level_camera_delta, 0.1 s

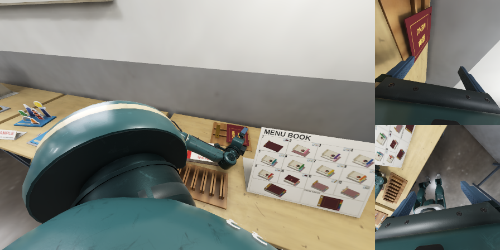R 389 144 -61, 0 100 0, 52 0 -86, 110. L 297 498 475, 61 15 78, 9 -99 12, 110. Base. Head 59 40. Camera 601, 0 64 76, 100 0 0

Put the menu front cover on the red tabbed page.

R500500500 L500501501499500500500 B500500500 E500500
